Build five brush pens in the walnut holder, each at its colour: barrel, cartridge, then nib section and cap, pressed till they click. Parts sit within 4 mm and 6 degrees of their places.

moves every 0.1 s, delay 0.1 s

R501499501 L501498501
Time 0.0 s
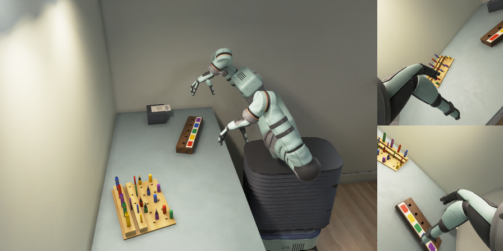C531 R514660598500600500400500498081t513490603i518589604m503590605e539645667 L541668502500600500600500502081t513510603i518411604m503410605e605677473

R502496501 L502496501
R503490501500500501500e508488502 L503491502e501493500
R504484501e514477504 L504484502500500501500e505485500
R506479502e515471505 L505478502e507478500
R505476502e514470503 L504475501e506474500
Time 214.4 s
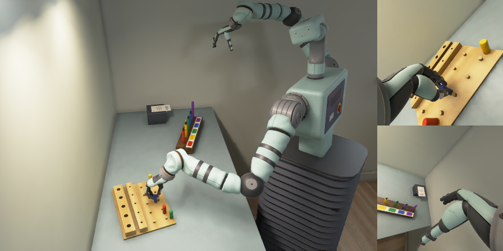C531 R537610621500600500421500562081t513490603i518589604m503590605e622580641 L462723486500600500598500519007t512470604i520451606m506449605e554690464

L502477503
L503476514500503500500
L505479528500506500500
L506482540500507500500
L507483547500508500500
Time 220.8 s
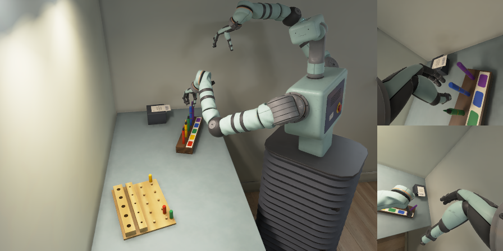C531 R538610621500600500421500562081t513490603i518589604m503590605e622580641 L497688624500600501578500437028t513480605i521441606m505440605e530678544

L496497445500489500500
L496501444500489500500
L497503444499489500500e502515464
L497504445498488500500e503513463
L496506445499488500500e506512464
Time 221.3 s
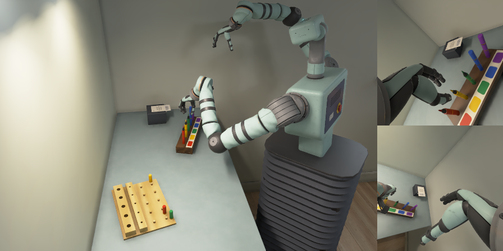C531 R537610621500600500421500562081t513490603i518589604m503590605e622580641 L494687595500600501589501454029t513481605i521440606m506440605e530687526

L496507445499489499500
L497507445499489499500
L497508445499489500500
L497508446499489500500
L497508446499489500500
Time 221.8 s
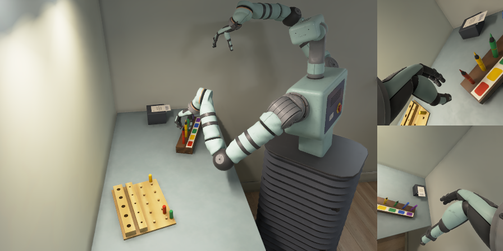C531 R537610621500600500421500562081t513490603i518589604m503590605e622580641 L491691565500600501596501473029t513481605i521440606m506440605e534693504

L497509446499488500500
L497510446499488500500
L497510446499489500500e523504468
L497510446499489500500e524504471
L497510447499489500500
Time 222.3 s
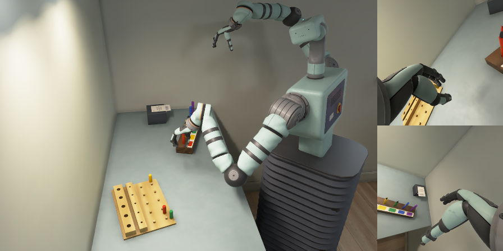C531 R537610621500600500421500562081t513490603i518589604m503590605e622580641 L488697536500600501600500494029t513481605i521440606m506440605e545696483

L497511447499489500500
L497511447499489500500
L497511448499489500500
L497512448499489500500
L497512448500489501500
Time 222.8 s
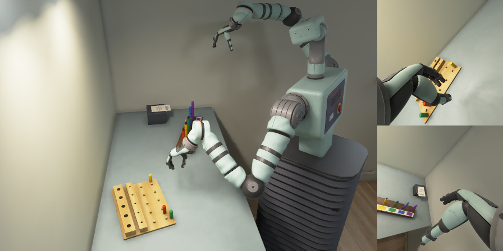C531 R537610621500600500421500562081t513490603i518589604m503590605e622580641 L484704506500600500599500515029t513481605i521440606m506440605e558696468

L497512448500489501500
L497513448499489500500
L497514449499489500500
L497515452499489500500
L498514461499491500500
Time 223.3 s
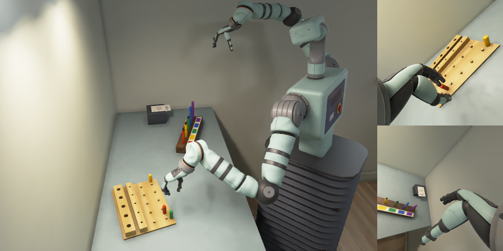C531 R537610621500600500421500562081t513490603i518589604m503590605e622580641 L481712477500600500594500535029t513481605i521440606m506440605e568695460

L499511473499493501500
L500506486
L501502496
L501500499500500500500
hold
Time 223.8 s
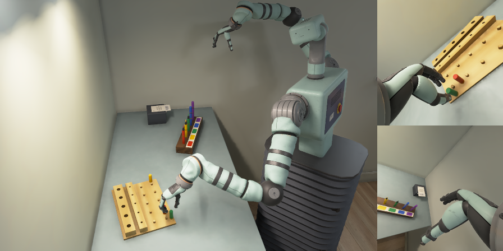C531 R537610621500600500421500562081t513490603i518589604m503590605e622580641 L480718464500600500590500544029t513481605i521440606m506440605e571695459

L501498500
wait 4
L502498501
L502498502
hold
hold
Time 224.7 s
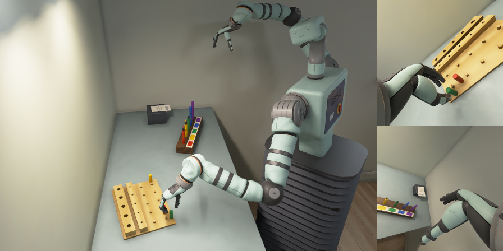C531 R537610621500600500421500562081t513490603i518589604m503590605e622580641 L480718464500600500590500544029t513481605i521440606m506440605e571695459

L501498500
hold
L501501500t500493500i499508500m500505500
L501508500
L501511500t500493500i499508499m500505500
L501508500t500494500i500508499m500505500
L502504500t500494500m500505500
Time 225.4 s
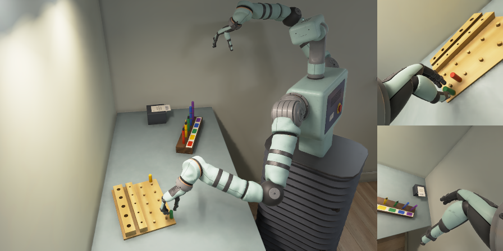C531 R537610621500600500421500562081t513490603i518589604m503590605e622580641 L480721464500600500590500544018t513476605i520447606m506444605e572695459

Lt500494500i500505500m500505500
Lt500499500i500499500m500505500
L501499500t500495498i499502499m500501499
Lt501491497i499505498m499502498
Lt501493498i499504499
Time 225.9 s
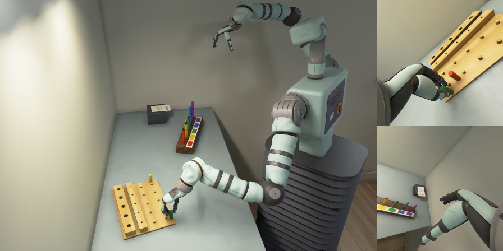C531 R537610621500600500421500562081t513490603i518589604m503590605e622580641 L480723464500600500590500544009t513472605i520451606m506450606e572696460

hold
hold
L501492500
L501482500
L502476508500502500500
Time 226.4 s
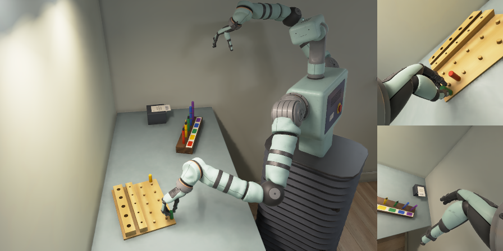C531 R537610621500600500421500562081t513490603i518589604m503590605e622580641 L480723464500600500590500544008t513471605i520452606m505449605e572696460

L503476522500505500500
L504478535500507500500
L504479544500509500500t500494498
L504479549500511500500t500493498m500503499
L505480551501511500500i500503499m500504499
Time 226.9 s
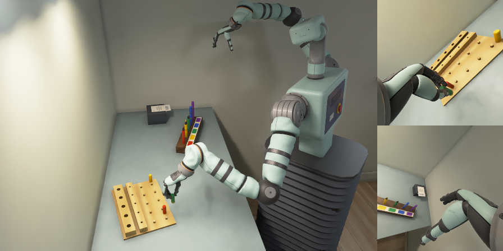C531 R537610621500600500421500562081t513490603i518589604m503590605e622580641 L481712475500600499593500537007t513470605i520453605m505449605e567695461

L505481552501511500500
L505482552500511500500
L505482552500511500500
L505483552501511499500
L504483552501512499500
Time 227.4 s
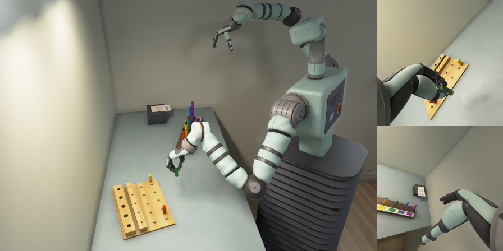C531 R537610621500600500421500562081t513490603i518589604m503590605e622580641 L484701506499600499599501515007t513470605i520453605m505449605e556695468

L504484553501512500500
L505484553501511500500e473497528
L506484552501511500500e473497531
L506485553501511500500e474495532
L505485553501511500500e475493534
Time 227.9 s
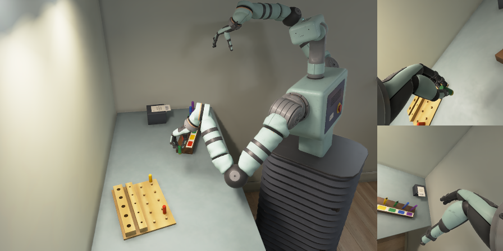C531 R537610621500600500421500562081t513490603i518589604m503590605e622580641 L487693535500600499600500494007t513470605i520453605m505449605e541693482

L505485552501511500500e477492536
L505487552501511500500e480492538
L505487553501511500500e483492540
L505487553501511500500t499493498i499504499e486492542
L506488554501511500500e489492542
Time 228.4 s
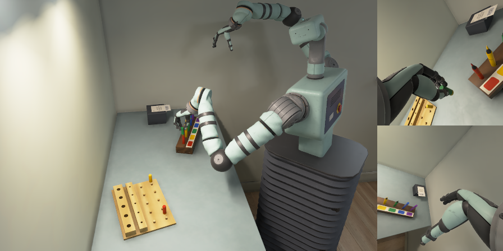C531 R537610621500600500421500562081t513490603i518589604m503590605e622580641 L489687564500600500596500473007t513470605i520453605m505449605e530688502

L506489554501511500500e491491542
L506491553501511500500e494490541
L506493553501511500500
L506495554501511500500
L505499554501511500500
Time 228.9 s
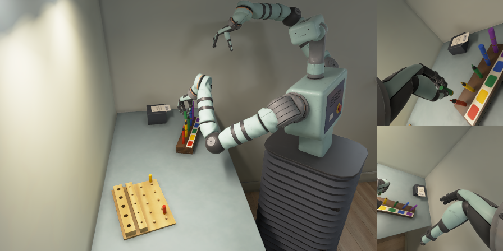C531 R537610621500600500421500562081t513490603i518589604m503590605e622580641 L492682593500600499589500454006t512470605i520454605m505449606e526682525

L505504546501510501500
L504510531501508501500
L502511517501506500500
L501507507
Lt501494498i499502499
